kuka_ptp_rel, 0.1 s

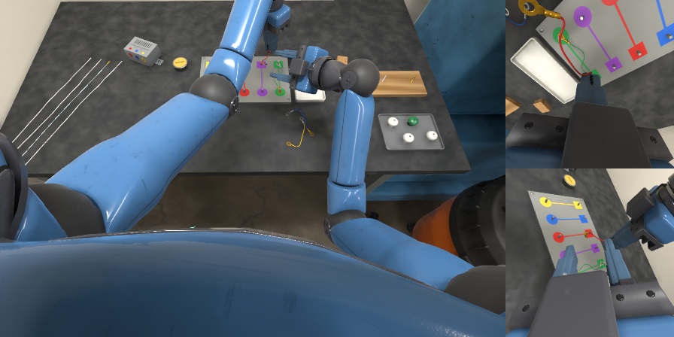R joints -12 19 117 38 -81 -79, 589 30 171, 52 73 -44, 72 -10 69, 42. L joints -12 58 60 4 -114 158, 700 65 131, 4 -8 -100, 59 81 -4, 3. Torso joints 520. Camera 88 11 642, 39 7 -92, 17 -98 0

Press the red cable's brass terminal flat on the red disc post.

R: PTP_REL {A1 -0.11, A2 0.15, A3 -0.48, A4 1.05, A5 0.15, A6 -1.05}
L: PTP_REL {A1 0.01, A2 -0.02, A3 0.05, A4 0.01, A5 -0.02, A6 0.00}
L: GRIP(0.1)
